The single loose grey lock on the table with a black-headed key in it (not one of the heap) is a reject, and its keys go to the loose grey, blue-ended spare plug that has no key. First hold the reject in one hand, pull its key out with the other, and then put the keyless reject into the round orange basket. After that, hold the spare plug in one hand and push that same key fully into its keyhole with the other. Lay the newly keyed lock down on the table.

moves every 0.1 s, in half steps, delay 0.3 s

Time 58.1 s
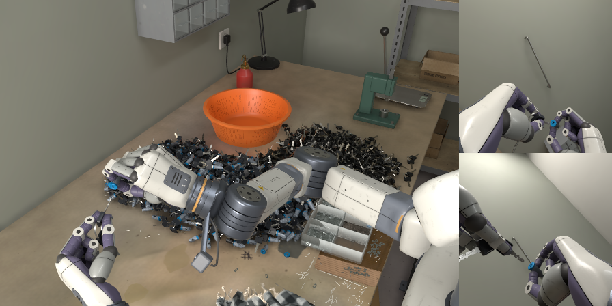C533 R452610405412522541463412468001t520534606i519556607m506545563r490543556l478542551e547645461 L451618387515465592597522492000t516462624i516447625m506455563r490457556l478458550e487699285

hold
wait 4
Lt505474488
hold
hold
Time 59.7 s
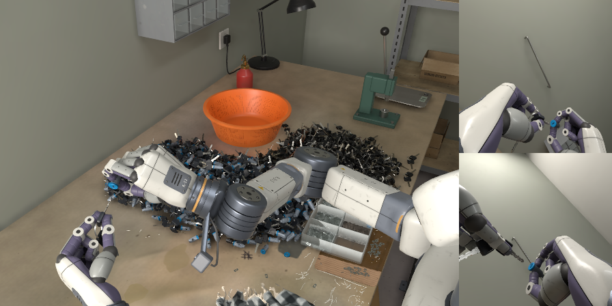C533 R452610405412522541463412468001t519534606i519556607m506545563r490543556l478542551e547645461 L451618387515465592597522492000t515462624i516447625m506455563r490457556l478458550e487699285

B500481505
B500473507
B500465509
B499459510
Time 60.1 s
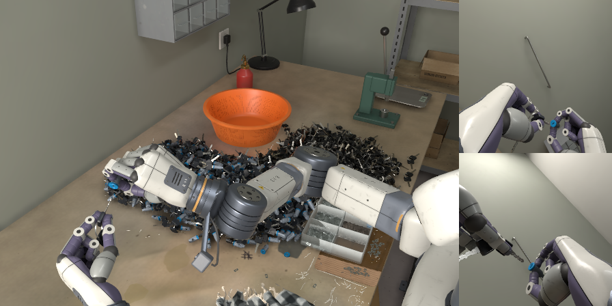C533 R453610405412522541463413468001t519534606i519556607m506545563r490543556l478542551e548645462 L452618387515465592597522493000t515462624i516447625m506455563r490457556l478458550e489699286

B499452512
B499447514
B498442515
B497438516
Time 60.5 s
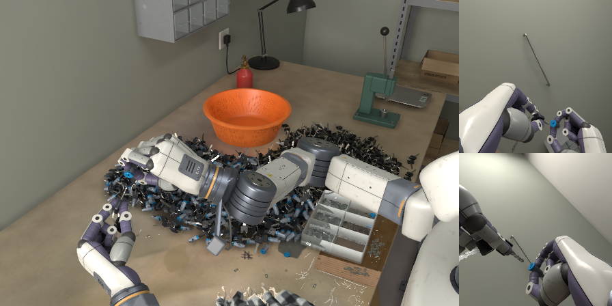C533 R458611414411522539464413467001t519534606i519556607m506545563r490543556l478542551e551645473 L457618396513465593597522495000t515462624i516447625m506455563r490457556l478458550e497699296

B496434517
L500500500 B495430518
B494429518
B493428519
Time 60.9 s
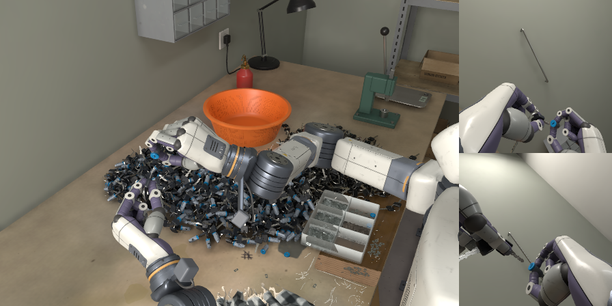C533 R467610430409522535466412466001t519534606i519556607m506545563r490543556l478542551e558645492 L467618411509465593597522499000t515462624i516447625m506455563r490457556l478458550e510699313

B492427519
B491427519
B490427519
B489430518
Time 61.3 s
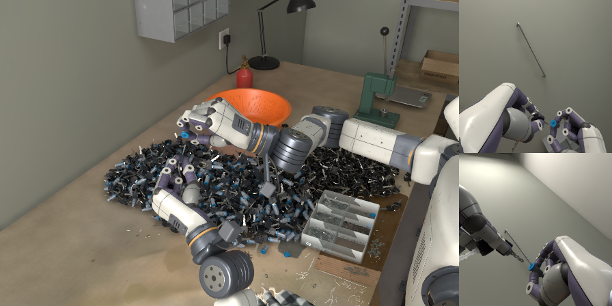C533 R479610448407522530467412464001t519534606i519556607m506545563r490543556l478542551e566645515 L480618430504465594597522504000t515462624i516447625m506455563r490457556l478458550e529699334

B489432517
B489436516
B488440516
B488446515
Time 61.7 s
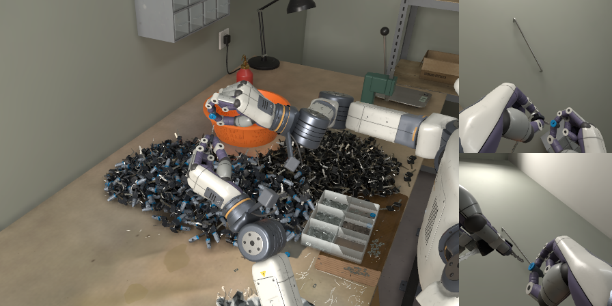C533 R491610467406522525470412462001t519534606i519556607m506545563r490543556l478542551e574645539 L493618449499465594597522510000t515462624i516447625m506455563r490457556l478458550e547699356

B490452513
B491457511
B491464510
B492471508
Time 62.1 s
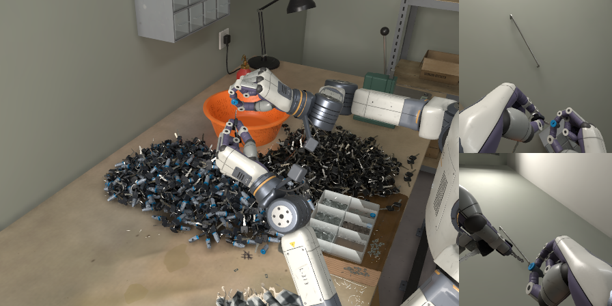C533 R502610484405522520471412461001t519534606i519556607m506545563r490543556l478542551e582645559 L505618466494465593596522514000t515462624i516447625m506455563r490457556l478458550e563699375

B494477506
B496484504
B498492502
hold
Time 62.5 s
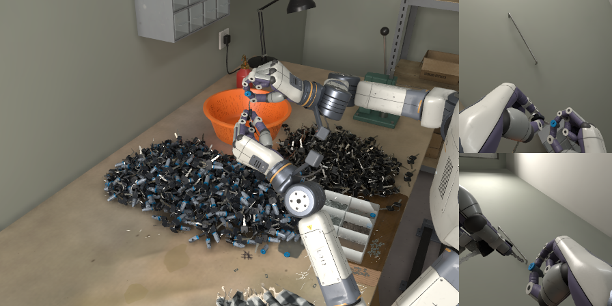C533 R509610493404522517473412460001t518534606i519556607m506545563r490543556l478542551e587645571 L513618476491465593596522517000t515462624i516447625m506455563r490457556l478458550e573699386

hold
hold
hold
hold
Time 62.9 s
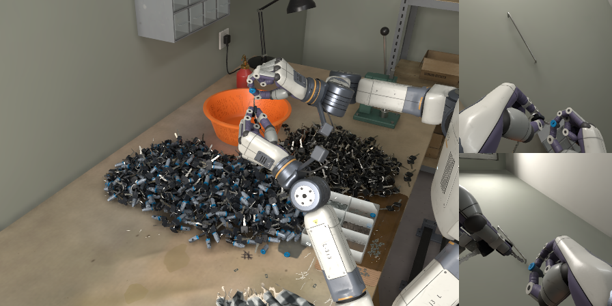C533 R511610496404522517473412460001t518534606i519556607m506545563r490543556l478542551e588645574 L515618478491465593596522518000t515462624i516447625m506455563r490457556l478458550e576699390

hold
hold
hold
R501500516500502498500
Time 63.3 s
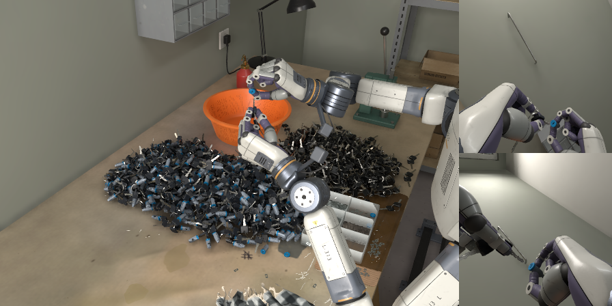C533 R511610496404522517473412460001t518534606i519556607m506545563r490543556l478542551e588645574 L514618478491465593596522518000t515462624i516447625m506455563r490457556l478458550e576699389

R503500536497504496500
R503502558497506493500
R506506572494510489500e533494543
R506512586493514483500e537488544
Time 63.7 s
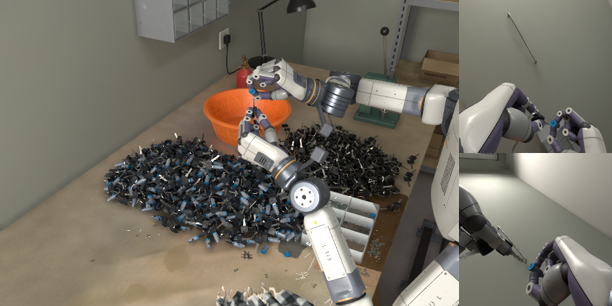C533 R511610496404523517472413460001t518534606i519556607m506545563r490543556l478542551e588645575 L514618478491465593596522518000t515462624i516447625m506455563r490457556l478458550e576699389

R507518598490520480500e542494549
R506524607489522476500e543496545 L503500493498498502500
R507530613487522474500e550498549 L506502487495498505500
R507534613487522474500e552496547 L508502478492496510500
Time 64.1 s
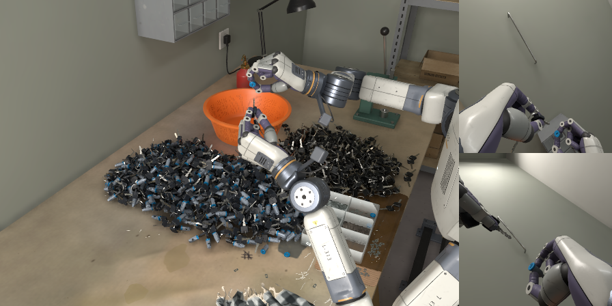C533 R512612510407530522464413465001t518534606i519556607m506545563r490543556l478542551e594645582 L514618478491465593596522518000t515462624i516447625m506455563r490457556l478458550e576699389

R509534610485522474500e551500543 L511502471490494512500
R507536613485522474500e550498537 L515500462489490514500
R507536613485522474500e552496537 L518502456485490517500
R508538617485522474500 L521502451483490520500
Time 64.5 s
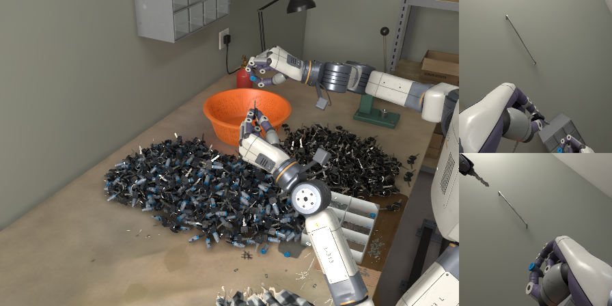C533 R514618531417546531447418478001t518534606i519556607m506545563r490543556l478542551e603644591 L515619476491467594595526519000t515462624i516447625m506455563r490457556l478458550e577698386

R509536612483520475500 L521504449482490522500
R507538613483520475500 L521504449482488522500
R507538613483520475500 L519502451484488521500
R508540615483518475500 L519504451484490521500
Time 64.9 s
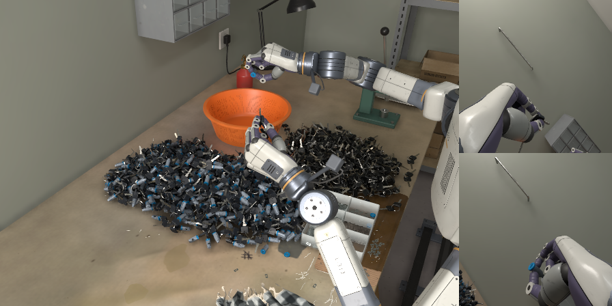C533 R516626553431562536432427495001t518534606i519556607m506545563r490543556l478542551e613644598 L518619468488475596590538522000t515462624i516447625m506455563r490457556l478458550e581695375

R508540615481518475500e543494520 L521504451483490520500
R507540613481518475500e538492517 L521504451483490520500
R507542613481518475500 L520502453483490520500
R507546613479518476500t500515491 L517502460485490517500
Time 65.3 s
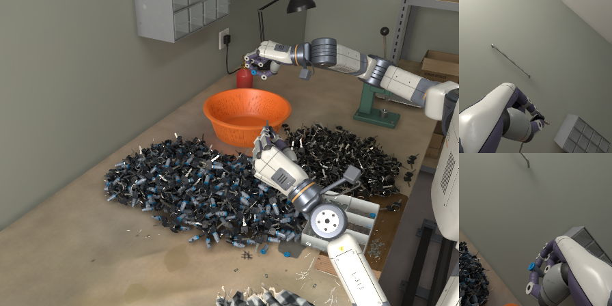C533 R518634575447577536421440512001t518534606i519556607m506545563r490543556l478542551e622644603 L522620458483484597582553523000t515462624i516447625m506455563r490457556l478458550e588690364

R507550613479516478500 L514502467487492515500
R507552613479516478500 L512502475490494512500
R507554611479516478500 L509502482494496509500
R506560607477516478500 L504500491
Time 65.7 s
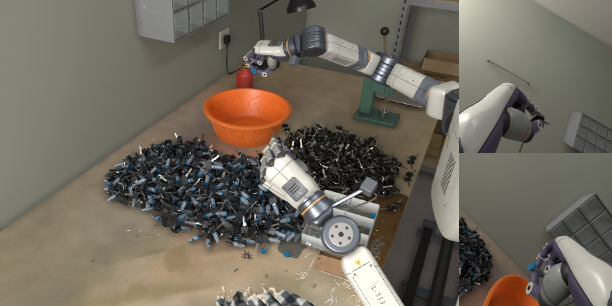C533 R520643596465589530415457529001t518534606i519556607m506545563r490543556l478542551e628644606 L526621449478492597573565522000t515462624i516447625m506455563r490457556l478458550e596685354

R506566605477516478500
R507572598478514480500e483498495
R508578594478514480500
R508588582480512483500
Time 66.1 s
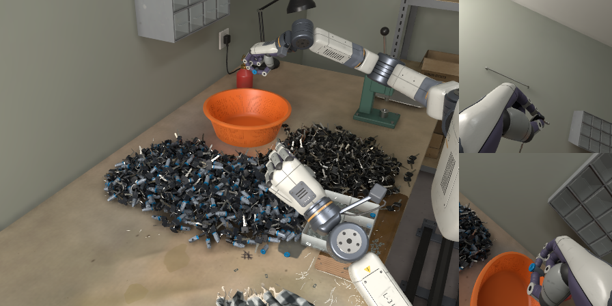C533 R522653617481596519413475543000t516535606i519556607m506545563r490543556l478542551e629644606 L527622446475496597568570521000t515462624i516447625m506455563r490457556l478458550e601684351

R505600566483508485500
R503612546490506490500
R501616524
R502620510500502500500
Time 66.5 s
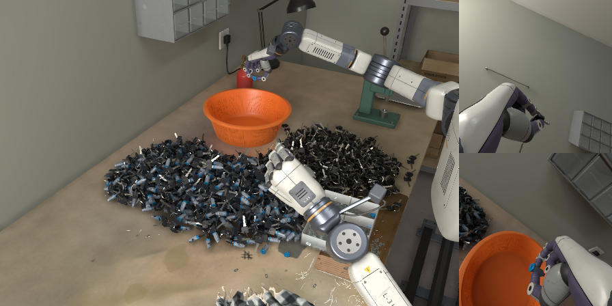C533 R524668634496600505415494553000t516535606i519556607m506545563r490543556l478542551e625645604 L527621446475495597568570521000t515462624i516447625m506455563r490457556l478458550e600684351

R500618502
R500620502t503514492
R498618500e500536492
R500606498e496534491
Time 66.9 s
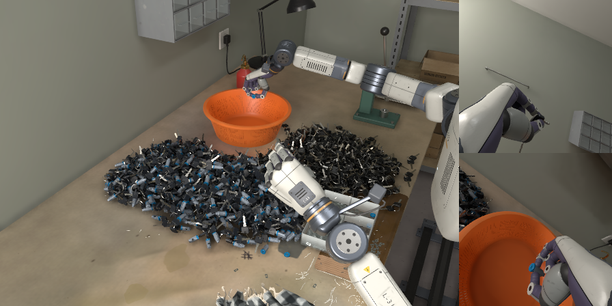C533 R525690640500600500417500555000t516535606i519556607m506545563r490543556l478542551e624652603 L527621446475495597568570521000t515462624i516447625m506455563r490457556l478458550e600684351

R500592498e494532489
R502572500
R500558500
R500540500
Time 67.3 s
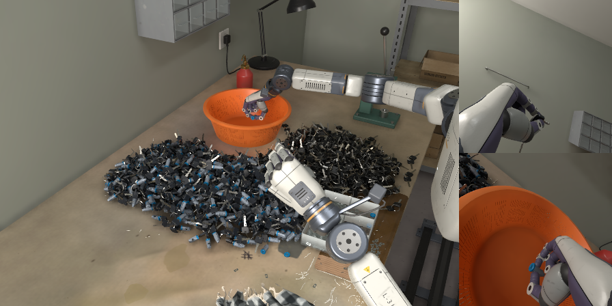C533 R525712640500600500417500555000t517535606i519556607m506545563r490543556l478542551e624660601 L527622446475495597568570521000t515462624i516447625m506455563r490457556l478458550e600684351

R500524500
R500510500
R500504500
hold
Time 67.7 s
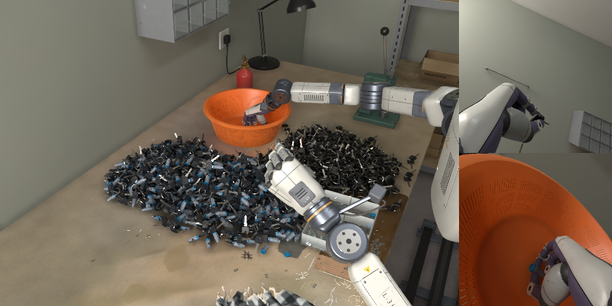C533 R525724640500600500417500555000t517535606i519556607m506545563r490543556l478542551e622665599 L527621446475495597568570521000t515462624i516447625m506455563r490457556l478458550e600684350

hold
hold
Rt502509496i502492496
Rt500502499i500498499
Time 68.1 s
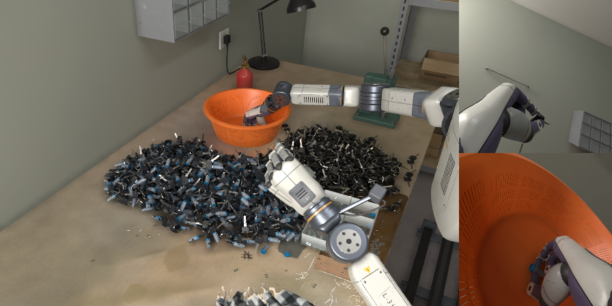C533 R525726640500600500417500555000t517535606i519556607m506545563r490543556l478542551e622666599 L527621446475495597568570521000t515462624i516447625m506455563r490457556l478458550e600684350

Rt500498500i500501500
Rt500496500i499503500
Rt500493500i499508499m500500502r500499501l500499501
Rt499490500i498511499m500499506r500498504l501497503
